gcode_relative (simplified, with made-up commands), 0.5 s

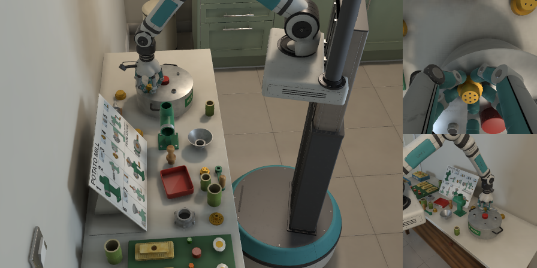R 626 22 115, 0 0 -100, -53 -85 0, 29, tips 0 -22 146, 19 -11 146, 16 17 146, -9 22 146, -21 -9 146. Base. Camera 154 1493 1380, 12 -70 -71, -98 -18 1

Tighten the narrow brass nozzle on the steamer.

G91 G1 X0.6 Y0.2 Z14.4 A-0.1 B0.2 C6.9 S33.6
M100 (thumb) 0.0 -8.5 2.0
M100 (index) 8.1 -9.0 3.2
M100 (middle) 11.1 6.4 3.6
M100 (ring) -1.1 13.6 3.6
M100 (little) -11.9 -1.4 3.6
